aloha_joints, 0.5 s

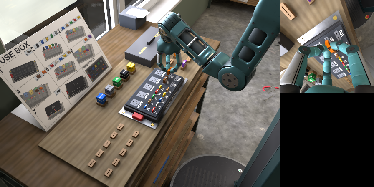R joints 20 2 112 -30 -91 -136, 369 -159 83, -7 4 -100, -32 95 6, 3, tips 0 -7 149, 14 8 152, -6 3 150. Torso joints 750. Base. Camera 192 638 756, 25 -66 -71, -94 -35 -1
[0.346, 0.036, 1.947, -0.515, -1.588, -2.374, 0.02, 0.000, -0.007, 0.149, 0.014, 0.008, 0.152, -0.006, 0.003, 0.150, 0.750, 0.000, 0.000, 0.000]

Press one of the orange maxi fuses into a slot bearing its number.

[0.351, 0.023, 1.899, -0.508, -1.529, -2.345, 0.11, 0.000, 0.010, 0.138, -0.015, -0.008, 0.130, 0.019, -0.011, 0.129, 0.750, 0.000, 0.000, 0.000]
